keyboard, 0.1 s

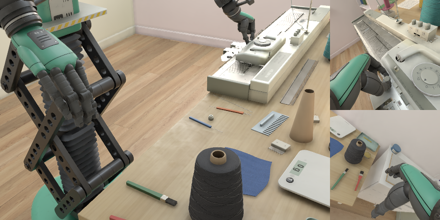R -178 298 548, 0 100 0, 79 0 -61, 96, tips 15 -12 123, 21 106 124, 4 106 125, -13 107 122, -28 104 102. L 333 513 1447, 19 97 -18, -69 0 -72, 4, tips 15 -32 124, 17 -57 125, 7 -45 63, -10 -42 56, -22 -42 51. Camera 586, -2 50 87, 100 4 0

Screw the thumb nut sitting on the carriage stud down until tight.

L> e4 x4 index 0 0 1
